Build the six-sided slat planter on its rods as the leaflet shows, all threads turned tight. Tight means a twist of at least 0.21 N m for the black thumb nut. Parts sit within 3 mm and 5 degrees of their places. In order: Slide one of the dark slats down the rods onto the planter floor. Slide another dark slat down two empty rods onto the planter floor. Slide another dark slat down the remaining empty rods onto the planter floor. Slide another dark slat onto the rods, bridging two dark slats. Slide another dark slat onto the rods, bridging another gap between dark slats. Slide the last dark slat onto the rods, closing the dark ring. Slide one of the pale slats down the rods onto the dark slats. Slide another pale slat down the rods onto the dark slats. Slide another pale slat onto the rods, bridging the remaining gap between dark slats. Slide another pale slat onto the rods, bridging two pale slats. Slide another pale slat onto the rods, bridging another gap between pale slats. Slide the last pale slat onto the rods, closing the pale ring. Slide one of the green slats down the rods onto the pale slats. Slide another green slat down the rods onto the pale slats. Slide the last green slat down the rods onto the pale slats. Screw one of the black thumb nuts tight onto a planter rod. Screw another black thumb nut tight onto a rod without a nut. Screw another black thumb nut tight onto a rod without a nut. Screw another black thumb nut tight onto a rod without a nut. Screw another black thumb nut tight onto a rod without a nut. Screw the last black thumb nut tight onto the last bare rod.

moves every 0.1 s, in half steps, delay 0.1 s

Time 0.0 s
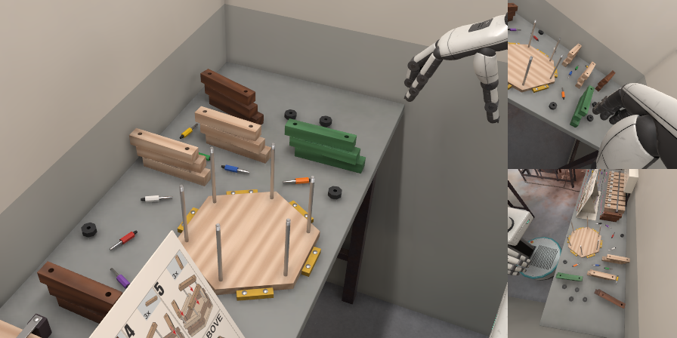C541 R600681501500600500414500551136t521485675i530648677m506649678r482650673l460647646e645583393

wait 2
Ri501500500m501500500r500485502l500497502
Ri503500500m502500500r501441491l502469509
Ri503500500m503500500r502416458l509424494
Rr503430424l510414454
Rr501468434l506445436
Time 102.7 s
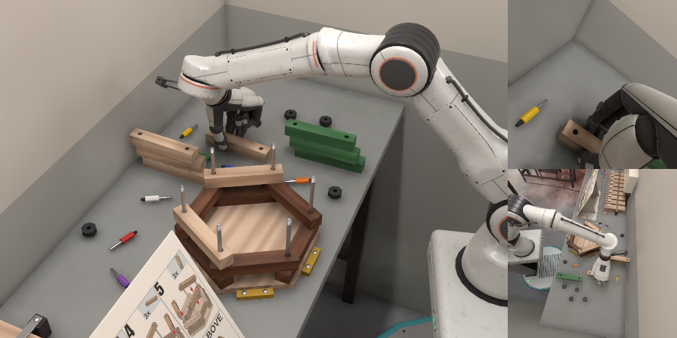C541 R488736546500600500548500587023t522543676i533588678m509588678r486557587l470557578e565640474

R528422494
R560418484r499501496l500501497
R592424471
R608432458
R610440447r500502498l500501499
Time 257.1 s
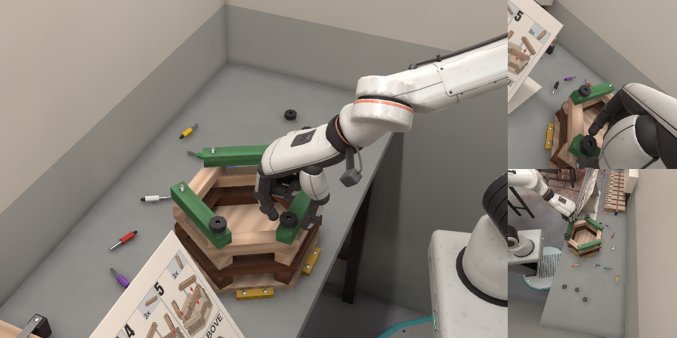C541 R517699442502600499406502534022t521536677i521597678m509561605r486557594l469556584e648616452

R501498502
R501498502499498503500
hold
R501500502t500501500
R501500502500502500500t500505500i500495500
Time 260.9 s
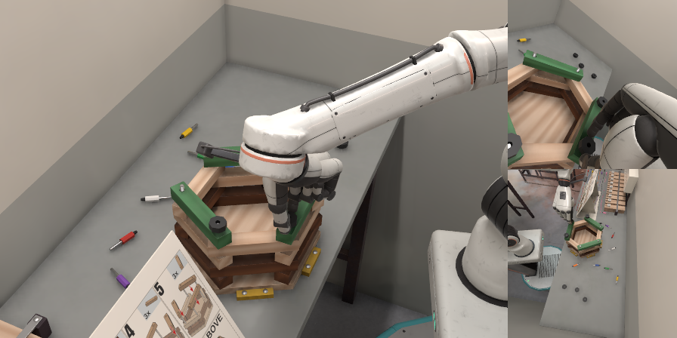C541 R517697442500600500542500591018t518539676i523595678m509563590r485560581l469559573e604615441

R473452565500478500500i499501500m499500509r500499507l500499505
R465462596500462500500m499499508r500499506l501500505
R465476615501448502500t501500500i499500500m500500503r500500506l501500502
R473490623501440502500m500500503r500500503l501500502
R484496625501436502500r500500503l500500502
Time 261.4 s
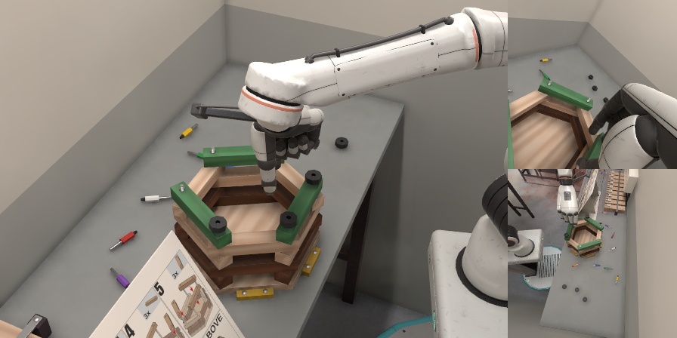C541 R510687461500600499516501599026t521533677i522599678m509562603r486557591l469556582e610614445

R497504625501436504500l500500502
R506510621504434505500
R517516611504438505500l501499501
R525518597502442506500
R529520590502446506500
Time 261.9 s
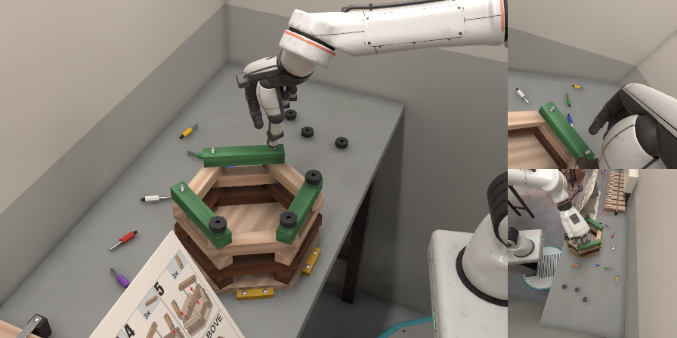C541 R509689493502600498458502591026t521533677i521600678m509561605r486557594l469556584e626613447

R529518573504456505500
R530518564503462503500
R531518557501464504500
R533520554501466502500
R536520551501468502500
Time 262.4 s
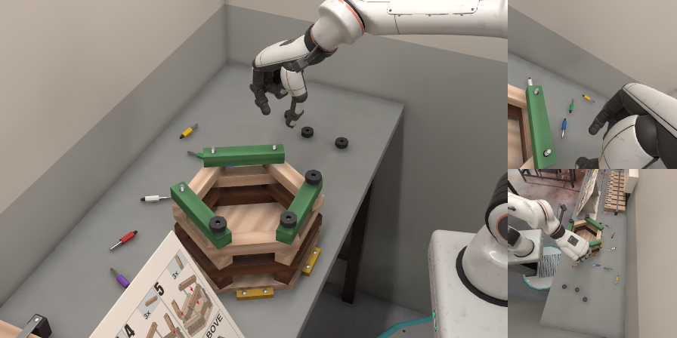C541 R516695513501600499423501564026t521533677i521600678m509561605r486557594l470555584e631613443

R536522546501468502500
R539522548501466502500
R543524546501466502500
R544526546500466500500
R551532545502464499500
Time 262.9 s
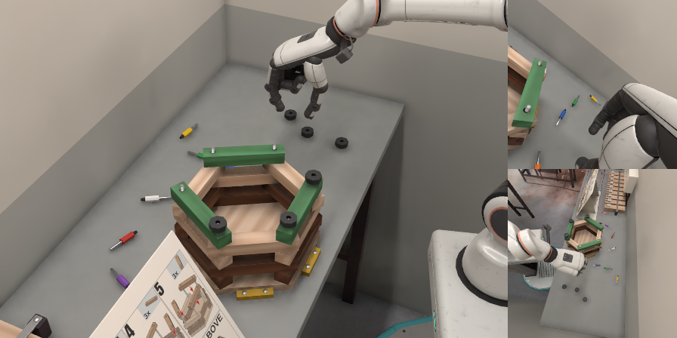C541 R526701525500600499407500537026t521533677i521600678m509561605r486557594l470555584e626613445

R558538547502460499500
R567542548500458500500
R576554551500454500500
R584566550499452498500
R578576539499456498500
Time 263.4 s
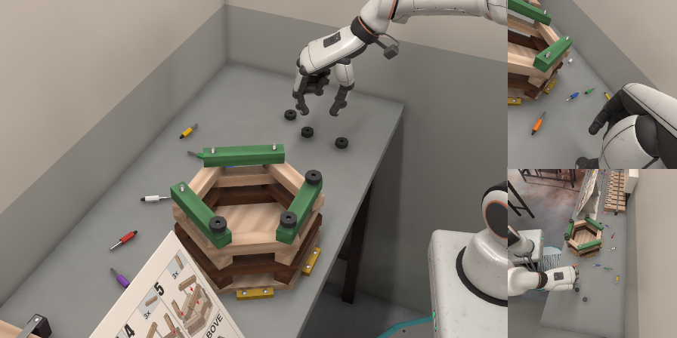C541 R542711538499600500400499500026t521533677i521600678m509561605r486557594l470555584e619613457

R569582530499462498500
R542568516501478496500
R521552505501492496500
R506526498
R501508497
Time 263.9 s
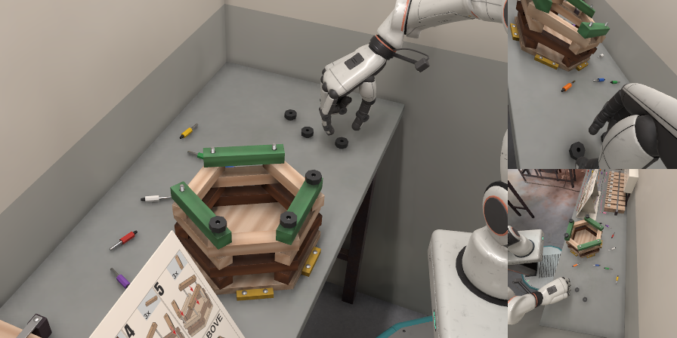C541 R556729545499600500404499474026t521533677i521600678m509561605r486557594l470555584e615617473

hold
hold
hold
hold
R499498496
hold
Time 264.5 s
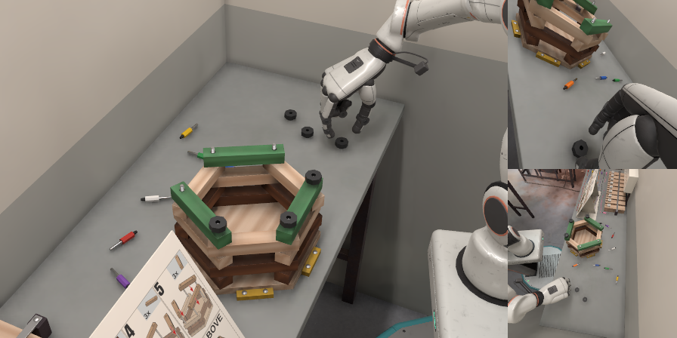C541 R556730545500600500404500474026t521533677i521600678m509561605r486557594l470555584e615617474

hold
hold
R502516499500496500500t500505500i500495500
R502532499500494500500
R500534500t500505500i500495500
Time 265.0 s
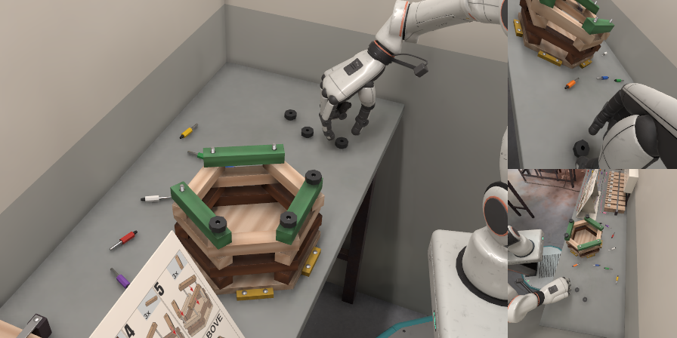C541 R556733545500600500404500472023t521536677i521598678m509561605r486557594l470555584e615617474

R499526498t500504500i500495500
R501516497t500504500i500495500
R502508499t500504500i500495500
Rt500504500i500495500
R499500498t500504500i500494500
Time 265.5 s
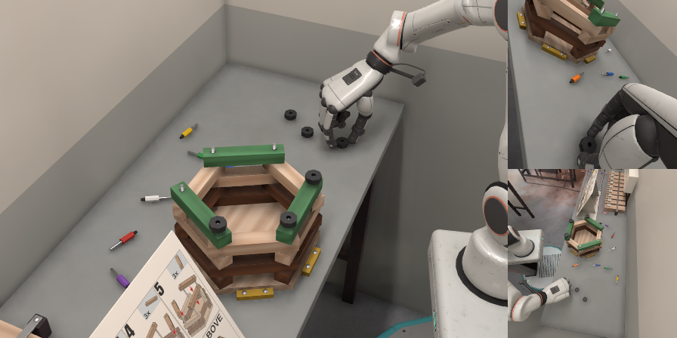C541 R556738545500600500404500471013t521542677i522591678m509562605r486557594l470555584e614619478

Rt500503499i500496499r500500499
Rt500509497i501491497m500500497r500501496l500501497
Rt501515495i502486495m500500495r500500496l501500496
Rt501516495i502485495r500500496l501501496
R501496497t502517496m500500495r500500496l501501496
R501480497i502485496m500500496r500500496
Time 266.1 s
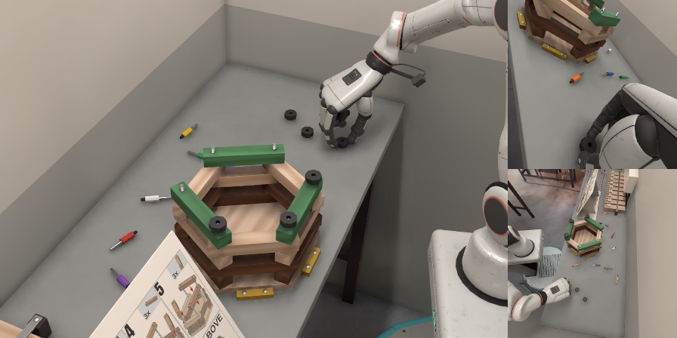C541 R556738545500600500404500471011t521543676i522588678m509562600r486557589l470556580e614619478

R499460496500496500500m500500496r500501496l500501497
R486432484500478500500m500500496r500501496l500501497
R471412466500458500500t501515496m500500496r500501496l500501497
R455408448500442500500m500500496r499501496l500501497
R444412435499430498500m500500496r499501497l500501497
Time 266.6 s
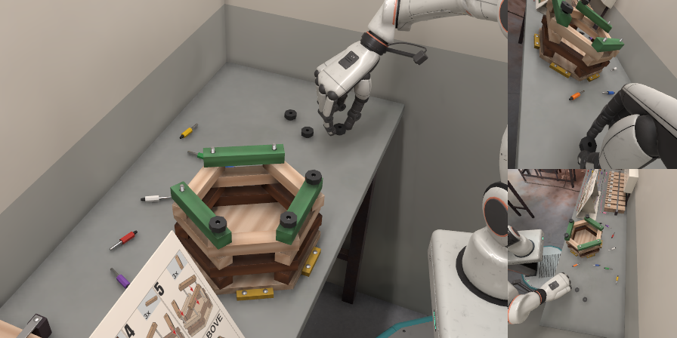C541 R552723540499600501412500452011t521544676i522589678m509562594r486558583l470558575e614617473

R434420424497428497500
R428428420497432497500i503484495m500501497r500502498
R427436416495438498500
R425440412496448499500
R422446409496466499500
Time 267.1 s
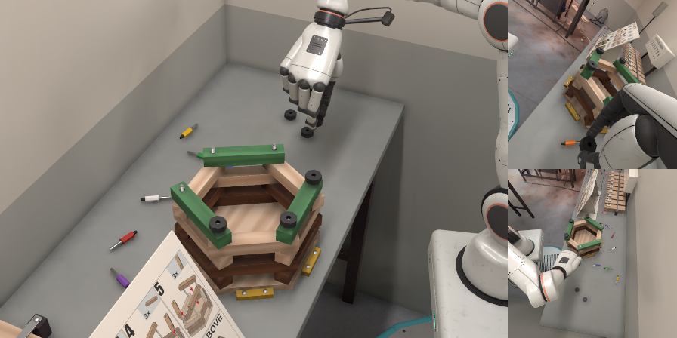C541 R535703520500600501456501410011t521544676i522589678m509563589r486560580l469559573e606618472

R425452411497484499500
R425462412
R432474420498498501500
R451492441
R472508465
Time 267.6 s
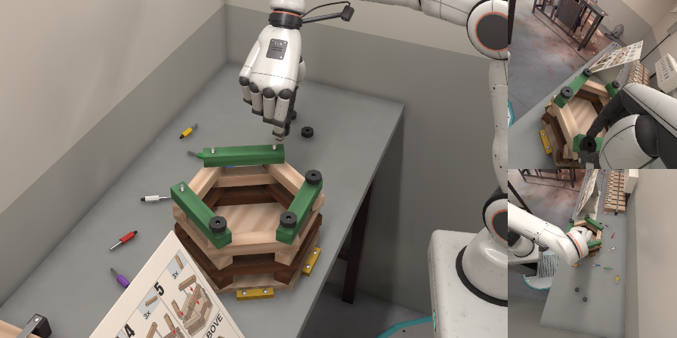C541 R515693498502600501467501405011t521544676i522589678m509563589r486560580l469559572e600618467

R490508484
R498504494
hold
hold
hold
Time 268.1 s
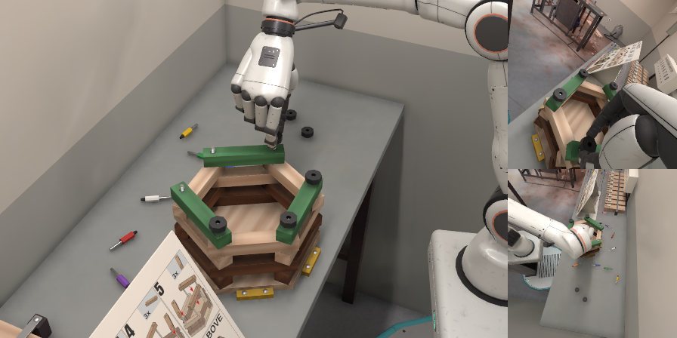C541 R513695495501600500467500406011t521544676i522589678m509563589r486560580l469559572e599618466

hold
R503498501
hold
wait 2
R502500499498500501500
R503504501497500503500
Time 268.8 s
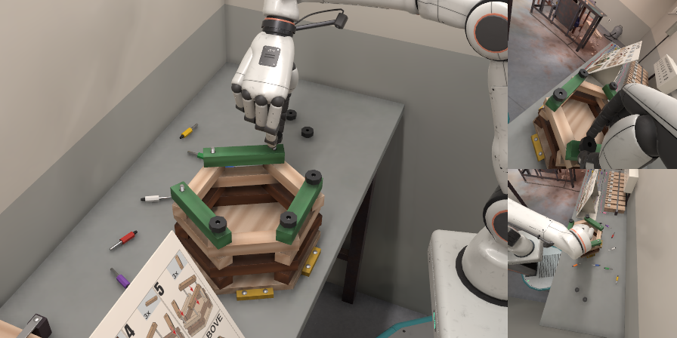C541 R513694495501600500467500406011t521544676i522589678m509563589r486560580l469559572e599618466

R503506501497500503500
R503506501t503515496m500501500r499501499
R500508500
R500508500
R502508499
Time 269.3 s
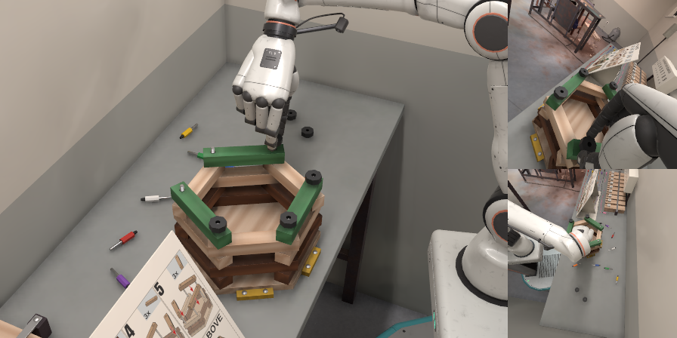C541 R513697495499600498467498406011t523544676i522589678m509564589r485561579l469559572e599618467

R502506499
R502504499
R502498499
hold
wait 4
R502498499498500501500t500513497i501486496
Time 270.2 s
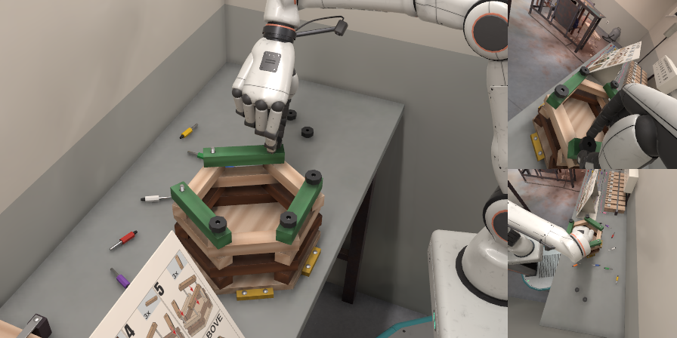C541 R513698495499600498467498406011t523544676i522589678m509564589r485561579l469559572e599619467

R501498497t500505499i500494499
R500498494496500499500t500499500i500501500
R502496489496500499500
R513498476496500501500t501500500i500503500
R523500464496500501500t501500499i500503500
